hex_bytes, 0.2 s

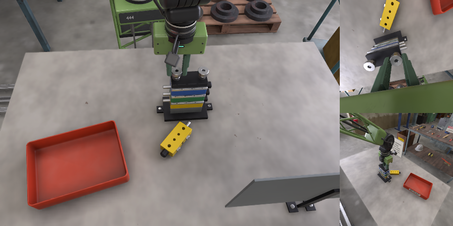R 31 468 415, 0 100 0, -100 0 -5, 27. Base. Camera 638, 3 85 53, 100 -3 0

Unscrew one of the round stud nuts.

7FC7F47F780080198D97B800800800
